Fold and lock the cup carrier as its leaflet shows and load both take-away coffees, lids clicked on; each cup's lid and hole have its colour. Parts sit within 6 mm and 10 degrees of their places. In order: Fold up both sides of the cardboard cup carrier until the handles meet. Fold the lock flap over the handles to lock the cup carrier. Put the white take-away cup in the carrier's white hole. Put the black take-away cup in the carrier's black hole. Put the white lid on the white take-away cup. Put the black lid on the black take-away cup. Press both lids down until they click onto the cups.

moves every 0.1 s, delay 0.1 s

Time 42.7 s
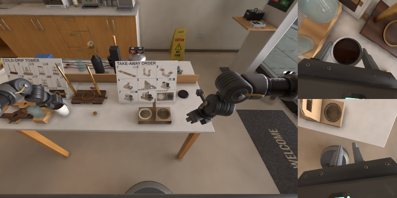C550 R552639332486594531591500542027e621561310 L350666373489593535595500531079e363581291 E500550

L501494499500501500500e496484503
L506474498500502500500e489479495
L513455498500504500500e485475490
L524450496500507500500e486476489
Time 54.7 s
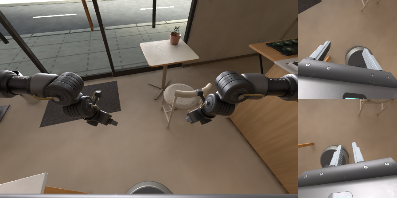C550 R552639332486594531591500542027e621561310 L447639330515594531591500458091e378557312 E500550

B517500511
B520500514
B524500516
B527500518
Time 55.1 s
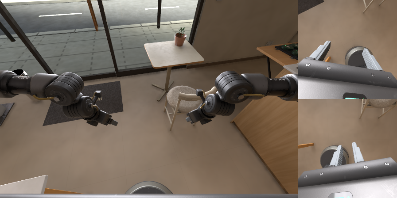C550 R552639332486594531591500542027e620561312 L447639330515594531591500458091e378557312 E500550

B530501521
B533501524
R499500501 B535501523
L499500500 B538501525
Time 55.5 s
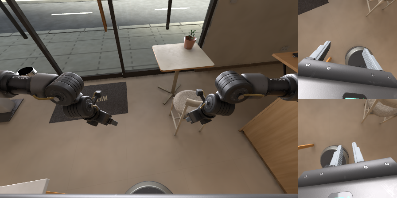C550 R552639332486594531591500542027e620561313 L447639329515594531591500458091e377557312 E500550

B542501528
B545501531
B547501533
B549502535
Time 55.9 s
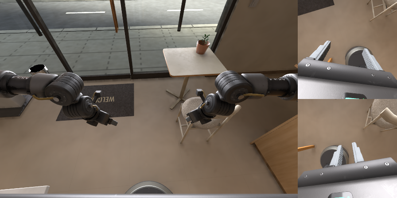C550 R552639332485594531591500542027e619561314 L447639329515594531591500458091e377557312 E500550

R499500500 B552502536
B554502537
B557502538
B559502541
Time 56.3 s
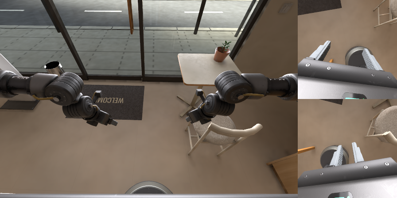C550 R552639332486594531591500542027e619561315 L447639330515594531591500458091e377557313 E500550

B561503542
B562503544
B565503544
B566503544
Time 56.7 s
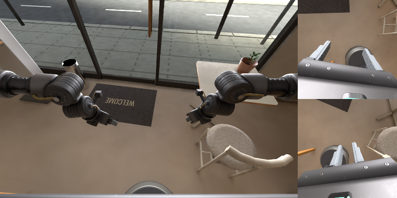C550 R552639332485594531591500542027e619561315 L447639329515594531591500458091e376557313 E500550

B568503547
B568503546
B570503547
B572504550
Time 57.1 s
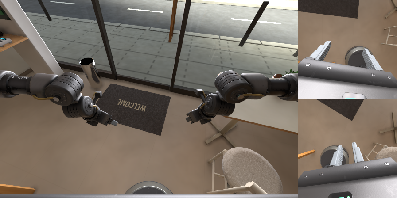C550 R552639332485594531591500542027e618561316 L447639329515594531591500458091e376557313 E500550

B572504550
B573504549
R499499500 L499500499 B575504550
B575504551
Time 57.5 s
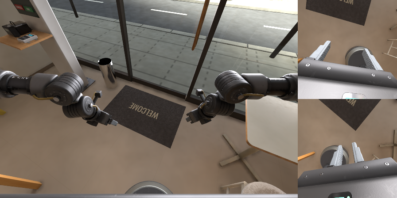C550 R552639332486594531591500542027e618561317 L447639329515594531591500458091e376557313 E500550

B575504551
B575504551
B575504551
B574504550
